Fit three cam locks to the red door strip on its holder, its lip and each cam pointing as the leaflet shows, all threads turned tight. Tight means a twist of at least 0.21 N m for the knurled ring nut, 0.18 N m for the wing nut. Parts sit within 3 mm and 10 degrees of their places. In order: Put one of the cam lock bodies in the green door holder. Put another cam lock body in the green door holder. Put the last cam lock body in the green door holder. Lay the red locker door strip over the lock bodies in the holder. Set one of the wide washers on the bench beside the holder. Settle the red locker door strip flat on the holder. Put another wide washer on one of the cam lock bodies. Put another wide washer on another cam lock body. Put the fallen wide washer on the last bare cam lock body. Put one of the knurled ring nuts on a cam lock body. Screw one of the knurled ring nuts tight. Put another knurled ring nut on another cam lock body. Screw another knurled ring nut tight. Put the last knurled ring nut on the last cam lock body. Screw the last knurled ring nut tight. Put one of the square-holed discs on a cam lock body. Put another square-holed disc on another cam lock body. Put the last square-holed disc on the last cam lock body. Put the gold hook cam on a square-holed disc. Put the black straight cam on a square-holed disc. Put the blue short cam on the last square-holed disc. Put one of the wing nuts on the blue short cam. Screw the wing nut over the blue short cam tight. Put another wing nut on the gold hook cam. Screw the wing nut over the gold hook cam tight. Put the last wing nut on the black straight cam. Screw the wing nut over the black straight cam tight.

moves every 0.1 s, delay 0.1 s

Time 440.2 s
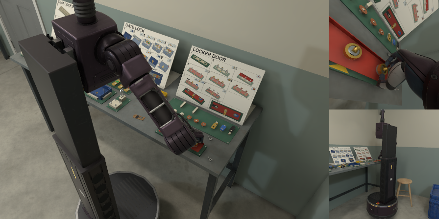C543 R536743449515597481578500563013t513521590i514557591m506537553r492536547l482535543e510659389

R498497503500491500500t500498500i500502500
R499497503500485500500t500497500i500503499
R500497502502472503500i500502499e516479493
R500498501504459506500
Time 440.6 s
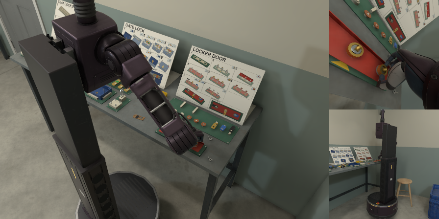C543 R536743450518597484567500574017t513519591i514560591m506537553r492536547l482535543e513655387

R500499500504453509500
R499500500503452511500m500499503r500499502l500499502
R500499502502454511500m500500505r500499503l501498503
R502498502501457510500m500500505e533478534
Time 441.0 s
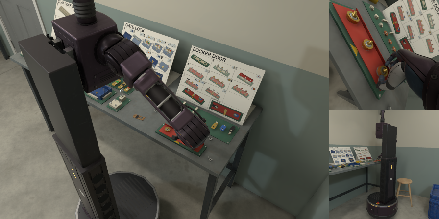C543 R535743451511599499510500599018t513518591i514560591m506537554r492536548l482534544e524645391

R502498501499459509500m500500505r500499505l501498502
R501499499497470507500l500500501
R501499499498485504500r500499502l500500501
Rr500500501l500500501
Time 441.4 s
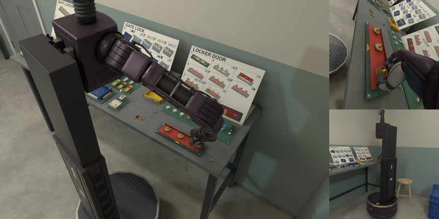C543 R535742451501600501463500593018t513518591i514560591m506537560r492534553l482533546e532641401

Rm500500501r500500502l500500501
Rl500500501
R499500501499499500500t501500500m500500502l500500501
R499501501499494499500l500500501
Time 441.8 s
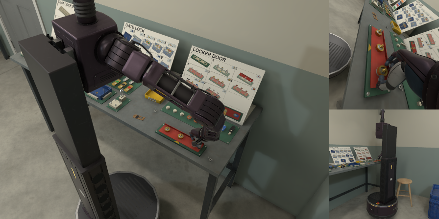C543 R535742451500600501462499592018t513518591i514560591m506537561r492534554l482533548e532641402

R499501501499485499500r500499501l500500501
R499500501500469500500l500500502
R499499501500454500500
R499499501499447500500
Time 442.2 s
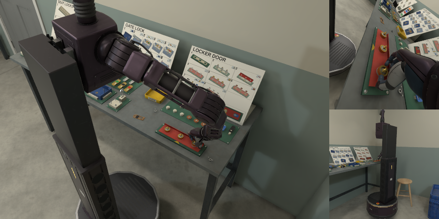C543 R535743451500600500437500577018t514518591i514560591m506537562r492533555l482533549e534642409

R499499501499446500500
R498499501499446500500
R498499501500445500500
R498499500500445500500
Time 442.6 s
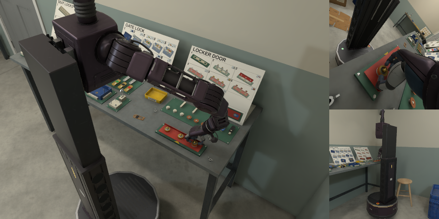C543 R535742451500600501400500504018t514518591i514560591m506537562r492533556l482533550e536644425

R498499500499446499500
R499499500499446499500e498500527
R499500500499445500500
R498500499500445500500
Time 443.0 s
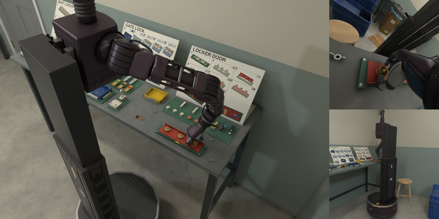C543 R535742451500600501418501443018t514518591i514560591m506537562r492533556l482533550e535643436

R498500499500445500500e500497515
R499501499500445500500
R498502500499451499500e498501506
R498501501500470499500
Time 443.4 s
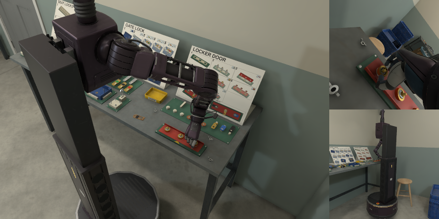C543 R535743450500600501480501402018t514518591i514560591m506537562r492533556l482533550e535642441

hold
hold
R499500500500500500500
hold
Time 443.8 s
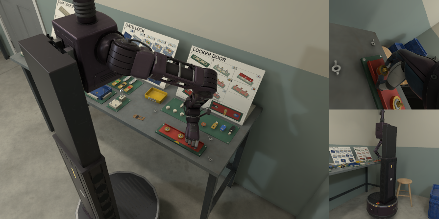C543 R535743450500600501497501400018t514518591i514560591m506537562r492533556l482533550e535643441

Rt500503500i500498500
R499499500500504500500t500505500i500495501
R499499500499509500500
R499500500499526500500t500499500i501495500
R499500501500545500500t500501499i500498499
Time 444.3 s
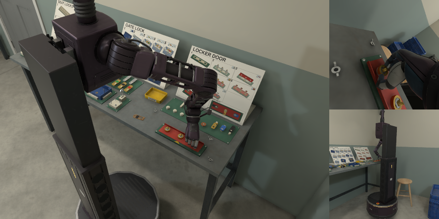C543 R535743450500600500489500401014t514520591i514558592m506537562r492533556l482533550e535643440

R499500501500558500500t501504498i501496497m500500498r500500498l500500498
R500500501500563500500t501508498i501494497m500500497l501500498
R500500501500563500500r500500497
R500499501500563500500t501507498i501493498m500500497l501501498
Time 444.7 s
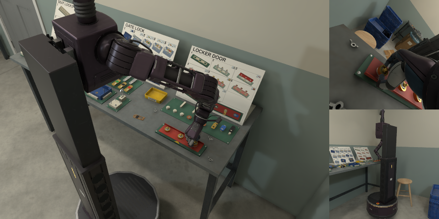C543 R535743451500600500421500438014t514521590i514557591m506537560r492533554l482533548e534647432

R500499501500563500500m500500497r500500498
R500499501500564500500r500500498l500500498
R500500500501563499500m500500497r500500498l500500498
R500500500501563499500
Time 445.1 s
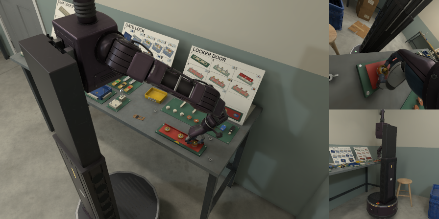C543 R535743451500600499402500521013t514521590i514557592m506537557r492533551l483533546e533647416

R500499500500563500500m500500497r500500498l500500498
R500499500500563500500
R499499500501563500500
R499499500501563499500i501493497m500501499r499501498l500501499
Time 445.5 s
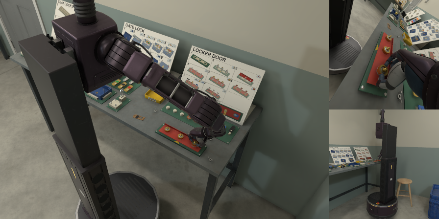C543 R535743451500600499452500588013t514521590i514557592m506537554r492533549l482533544e529644399

R499499500500563499500
R499499500500563500500
R499499500500564500500
R499499500500563499500
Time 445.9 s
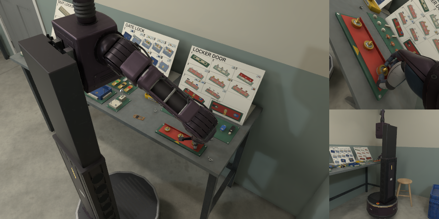C543 R536743450499600500537500593014t514521591i514557592m506538553r491534548l482534543e521647388

R498499500500546499500
R498499501500522499500r500501499l500501499
hold
hold
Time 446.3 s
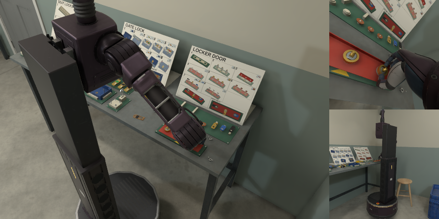C543 R535743450500600500579500562014t514521591i514557592m506538553r491535547l482535543e517652387

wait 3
R498499502
hold
hold
R499498502500495500500r500501500
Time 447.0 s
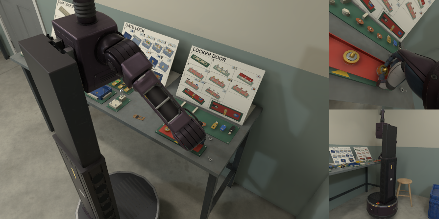C543 R535743450500600500578500562014t514521591i514557592m506538553r492535547l482535542e517652387

R499497502500487500500t501503499i501497499
R499497503500468500500t500499500i500501500r500499500
R499497503500450500500t500497500i500503500r500499500
R500498502500439500500
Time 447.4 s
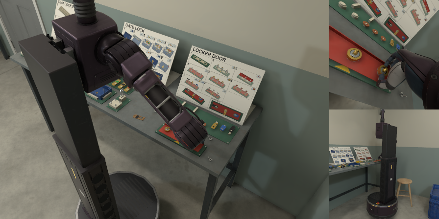C543 R535742451500600500557500582015t514520591i514558592m506538553r492535547l482535542e520648388

R501499501500436500500
R501499501500435500500e526487534
R500499500500435501500t499500500
R500500500498435501500
